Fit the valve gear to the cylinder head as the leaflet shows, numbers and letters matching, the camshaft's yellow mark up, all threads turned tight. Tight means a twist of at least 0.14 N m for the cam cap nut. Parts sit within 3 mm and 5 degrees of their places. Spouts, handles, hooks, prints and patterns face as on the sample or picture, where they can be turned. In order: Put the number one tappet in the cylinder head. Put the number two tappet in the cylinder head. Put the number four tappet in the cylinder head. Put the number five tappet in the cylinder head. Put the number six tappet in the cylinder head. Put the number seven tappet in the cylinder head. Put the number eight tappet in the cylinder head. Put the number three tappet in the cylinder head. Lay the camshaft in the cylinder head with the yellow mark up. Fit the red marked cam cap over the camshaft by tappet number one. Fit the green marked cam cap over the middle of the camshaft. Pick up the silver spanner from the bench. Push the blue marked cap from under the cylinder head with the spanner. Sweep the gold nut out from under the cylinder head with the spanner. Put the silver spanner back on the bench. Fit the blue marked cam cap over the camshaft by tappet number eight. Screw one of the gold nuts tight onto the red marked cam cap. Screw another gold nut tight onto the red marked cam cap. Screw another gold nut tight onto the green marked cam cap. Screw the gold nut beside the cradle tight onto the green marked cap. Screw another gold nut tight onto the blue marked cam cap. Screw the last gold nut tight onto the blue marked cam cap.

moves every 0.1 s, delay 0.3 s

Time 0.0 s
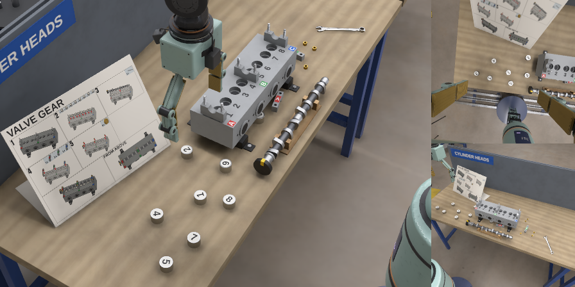C547 R484760519500600500551500586176e587619500

hold
R500504501500501500500
R500510502500503500460
R500522504500507500460
R501533505500510500460
R501542507500513500460
R501547508500514500460
R501548509500515501460
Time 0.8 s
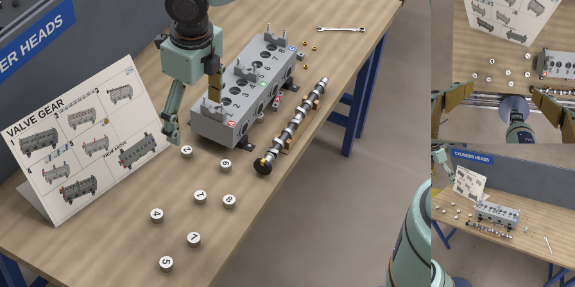C547 R485766520500600500558500582146e584620501

R501548508501515501460
R502548508501515501460
R500549508501515501500
R501548509500515501500
R501547508500515501500
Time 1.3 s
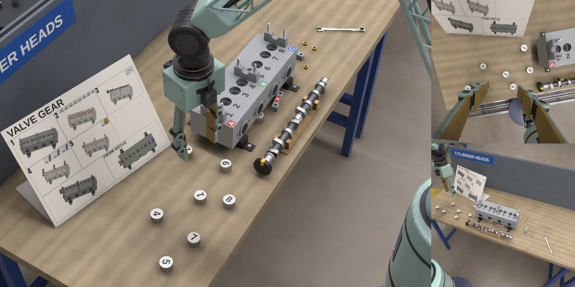C547 R485795525501600500580500561067e568629507

R502546508501514501500
R501543508501513501500
R501534506501511501500
R501523504501507501500
R501511502500504501500
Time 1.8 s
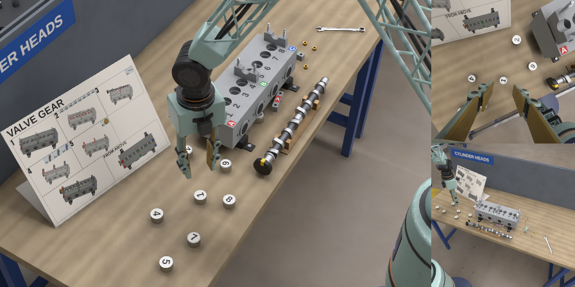C547 R486819529501600500592500539056e554638512

R500503501
hold
R500500499501499500500
R500500500
hold
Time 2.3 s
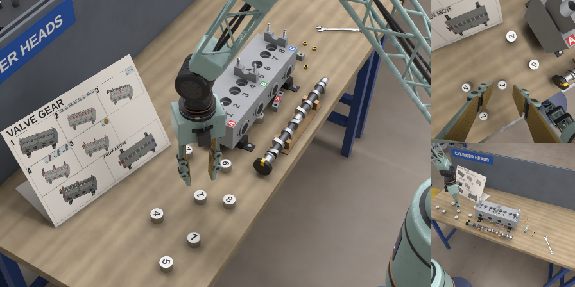C547 R486828531500600499596500529055e547643515

hold
R500503500
R500510500e499510501
R500518500e500518501
R500522500e500522500
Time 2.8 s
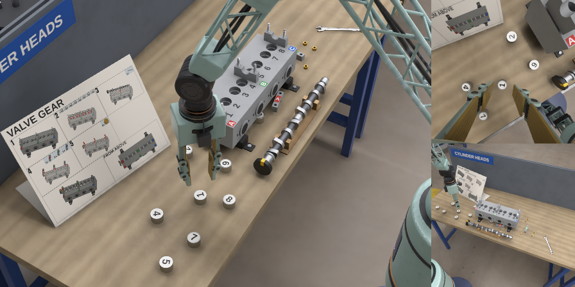C547 R486828531500600500595500530055e547643515

R500518500e502519500
R500512500e503514500
hold
hold
hold
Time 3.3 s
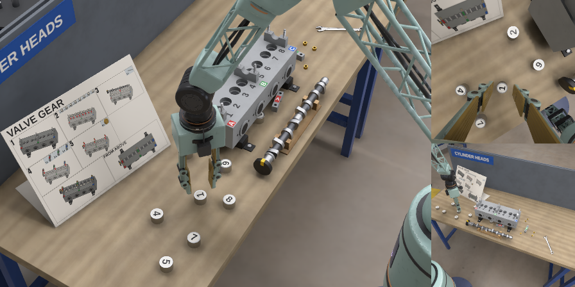C547 R486837531500600500595500530055e547653515

hold
hold
R499507499
R498514498
R499518498
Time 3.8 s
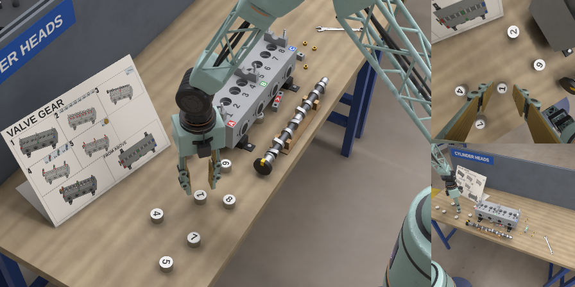C547 R486837531500600500595500530055e547653515

R500516500500500500460
R500510501500500500460
R500504500500500500460
hold
R500500500500500501460
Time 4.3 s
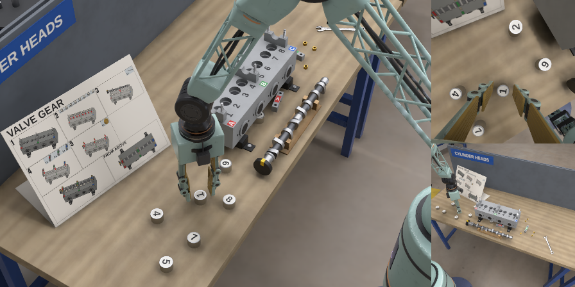C547 R485845530500600500595500530055e543657516

R500501500500500500465
hold
hold
hold
hold
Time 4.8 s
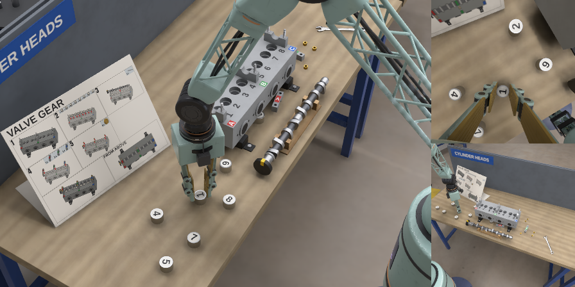C547 R485845530500600500595500530033e542658516

hold
R501495501
R501489503500501500500
R502479508500504500500
R503470516500507500500
R506463524499510500500
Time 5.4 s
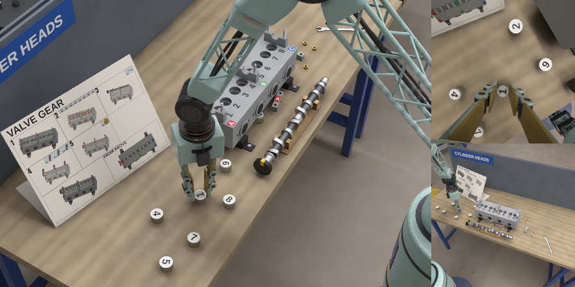C547 R486844530500600500596500530033e544656516

R507461531500513500500
R508460535500514499500
R508460535500514499500
R508461535501515499500
R508460535501515499500
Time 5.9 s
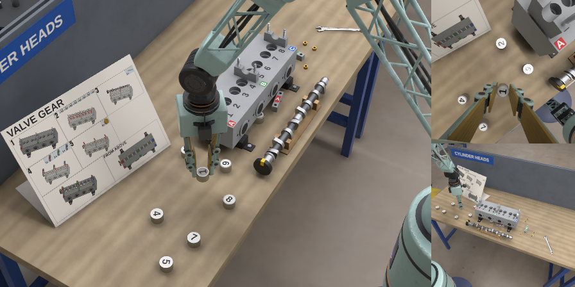C547 R488825542499600499599501512033e559646520

R507460536501515499500
R508462536501515499500
R508467537501515499500
R509472538501515499500
R509481541501516499500
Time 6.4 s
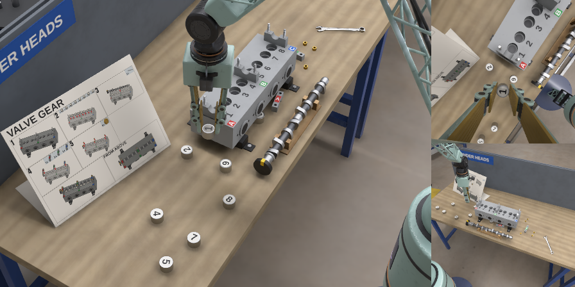C547 R493803562499600499599501484033e574639525

R509491541501517499500
R507501535501515499500
R506507526502511499500
R503510514502506500500
R501510506502502500500
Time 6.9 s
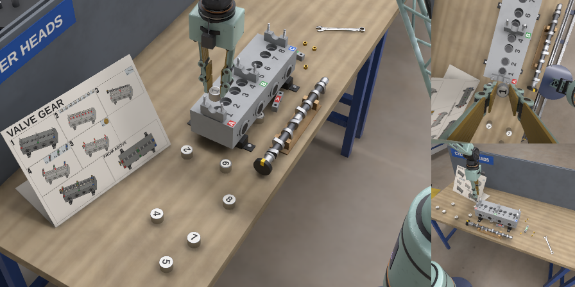C547 R498792583499600498589500455033e579639534

R500506501
hold
hold
hold
R500508501
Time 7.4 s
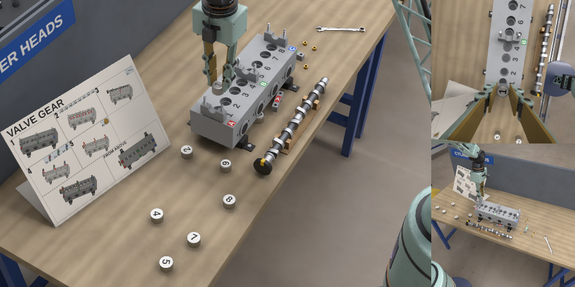C547 R499796588500600500585500448033e577640536

R501516502
R500521501
R500521500
R500522500
R500522500
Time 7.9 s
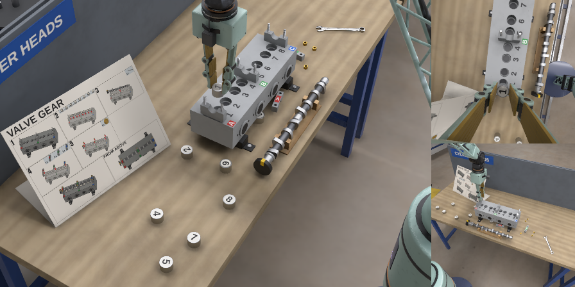C547 R499801589500600500585500448033e574642538

R500518500
R500515500
R501510500
R500506500
R500506500
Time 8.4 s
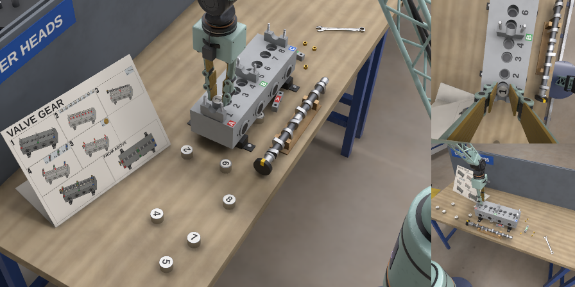C547 R499811589500600500585500448033e570646541

R500507500
R500507500
R500507500
R500507500
R500506500
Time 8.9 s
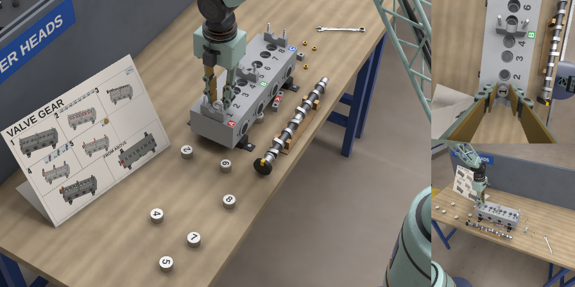C547 R499816589500600500585500448033e568648542

hold
hold
R500501500500500500511
R500500500
hold
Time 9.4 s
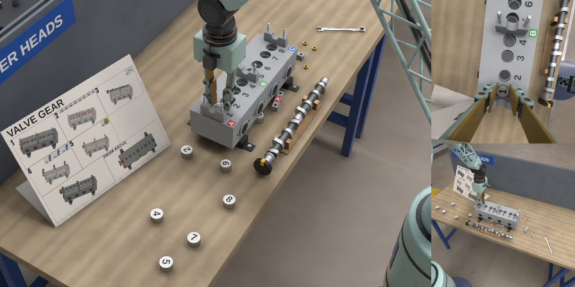C547 R499819589500600500585500448033e567649543

hold
hold
hold
hold
R500495500
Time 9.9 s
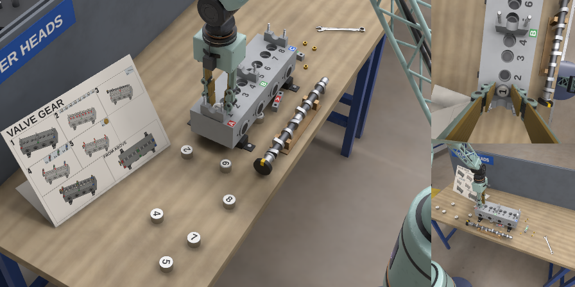C547 R499819589500600500585500448044e567649543

R500489500
R500480500
R500473500
R499467499
R498467498500498500511
R493475495500495500500
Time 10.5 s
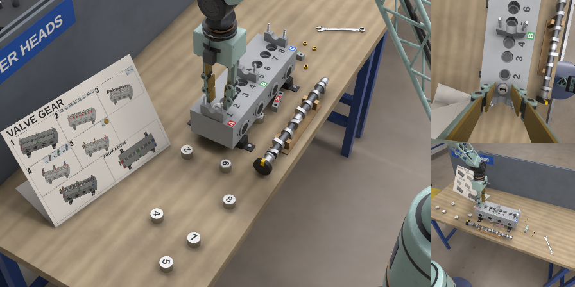C547 R499811589500600500585500448044e571645540

R489483492500491499500
R483492489500486499500
R480498486499483500500
R479500484499482500500
R479502484500482500500
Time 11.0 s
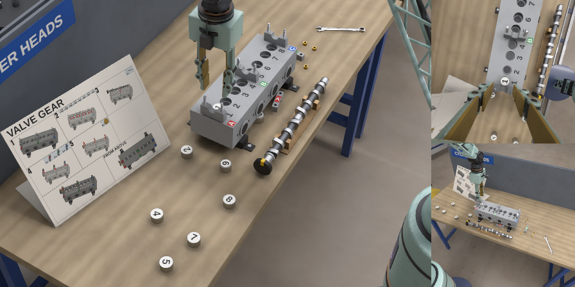C547 R495798585500600501592500460055e574642535

R479507484500482500500
R479514485500482501500
R480526486499483501500
R483536486499485501500
R485545489500487501500
